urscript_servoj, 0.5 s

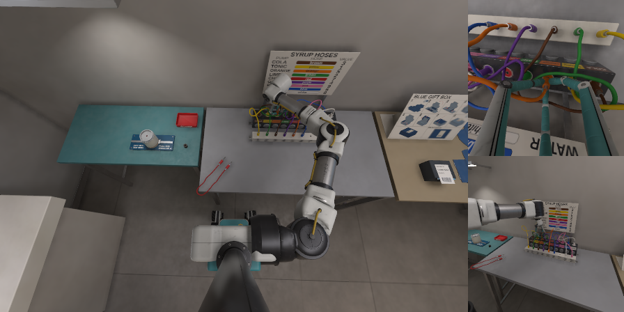R joints 84 30 -102 68 79 -74 -21, 735 -272 142, 12 -15 -98, 45 89 -8, 9, tips 0 -9 198, 9 7 199, -10 5 199. Torso joints 519. Base. Head 0 68. Camera 32 -6 1169, 37 0 -93, 0 -100 0
servoj([1.4626, 0.5193, -1.7795, 1.1879, 1.3720, -1.2969, -0.3702])
rq_move(242)
set_thumb([0.000, -0.009, 0.198])
set_index([0.009, 0.007, 0.199])
set_middle([-0.010, 0.005, 0.199])
set_torso([0.519])
set_base([0.000, 0.000, 0.0000])
set_head([0.0011, 1.1862])

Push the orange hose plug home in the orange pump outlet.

servoj([1.4295, 0.5006, -1.7812, 1.1440, 1.3645, -1.2672, -0.3870])
rq_move(198)
set_thumb([0.000, 0.018, 0.186])
set_index([-0.027, -0.015, 0.179])
set_middle([0.025, -0.014, 0.179])
set_base([0.000, 0.000, 0.0001])
